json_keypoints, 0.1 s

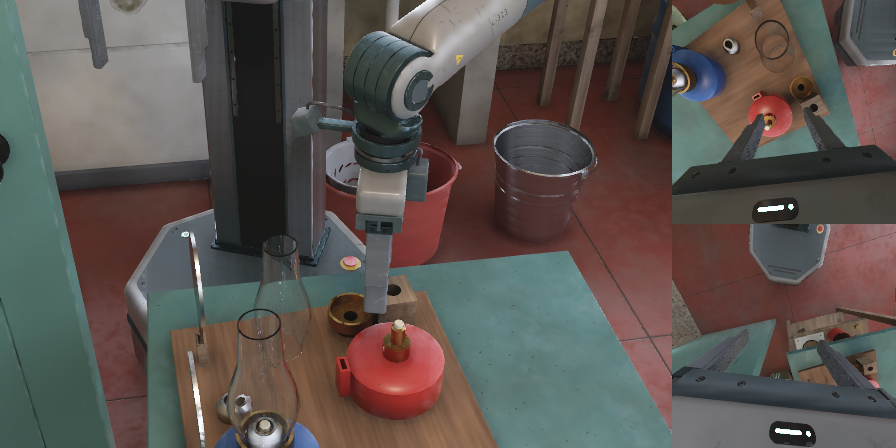R 461 35 1036, 0 0 -100, 0 100 0, 128. L 674 393 926, 0 0 -100, -99 -13 0, 73. Camera 1416 516 1604, -76 -18 -63, -24 97 2
{"right": {"points": [461.5, 35.5, 1155.8, 461.1, -38.8, 1036.0, 461.2, 109.2, 1035.7]}, "left": {"points": [673.5, 392.7, 1046.4, 628.1, 386.9, 926.2, 720.0, 398.8, 926.7]}}

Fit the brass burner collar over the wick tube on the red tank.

{"right": {"points": [461.4, 35.3, 1155.7, 461.2, -38.8, 1035.8, 461.3, 109.2, 1035.6]}, "left": {"points": [635.3, 359.3, 1008.6, 589.5, 353.1, 888.6, 681.4, 365.0, 888.7]}}
